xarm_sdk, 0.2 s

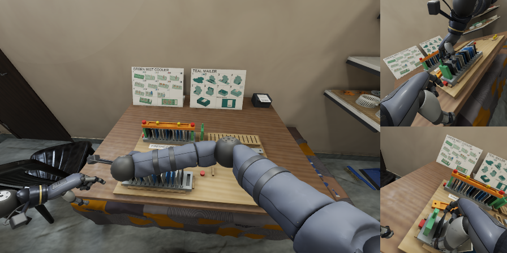R 502 175 902, 7 28 -96, 97 -25 0, 46, tips 15 5 125, 15 88 125, 6 43 70, -10 41 60, -22 41 54. L 436 315 882, 2 -43 -90, -69 65 -32, 47, tips 15 -4 124, 15 -88 126, 6 -43 74, -10 -40 66, -22 -39 59. Base. Head -10 41. Camera 133 -15 1436, 74 -13 -66, -18 -98 0
right.set_servo_cartesian([502.1, 175.1, 901.7, -180.0, -17.0, 75.7])
right.set_gripper_position(406)
right.move_thumb(15.4, 5.0, 124.7)
right.move_index(15.0, 88.4, 125.5)
right.move_middle(6.1, 43.4, 70.0)
right.move_ring(-9.9, 41.0, 59.8)
right.move_little(-22.3, 40.6, 54.2)
left.set_servo_cartesian([435.6, 315.5, 881.9, -160.2, -16.3, -139.2])
left.set_gripper_position(412)
left.move_thumb(14.6, -4.4, 124.4)
left.move_index(14.5, -88.4, 125.5)
left.move_middle(6.2, -43.4, 74.0)
left.move_ring(-9.9, -40.2, 65.9)
left.move_little(-21.6, -39.2, 59.4)
base.move(0.0, 0.0, 0.0)
head.move(-10.2, 41.3)

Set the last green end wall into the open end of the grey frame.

right.set_servo_cartesian([502.3, 175.3, 903.5, -180.0, -17.0, 75.7])
right.set_gripper_position(413)
right.move_thumb(15.4, 4.6, 124.7)
right.move_index(15.1, 88.7, 125.5)
right.move_middle(6.1, 43.8, 73.5)
right.move_ring(-10.0, 40.1, 63.0)
right.move_little(-21.3, 38.6, 58.2)
left.set_servo_cartesian([435.6, 315.3, 882.0, -160.2, -16.3, -139.2])
left.set_gripper_position(413)
left.move_thumb(14.5, -4.5, 124.4)
left.move_index(14.6, -89.2, 125.5)
left.move_middle(6.2, -43.8, 73.5)
left.move_ring(-9.9, -40.2, 65.5)
left.move_little(-21.4, -39.2, 59.4)
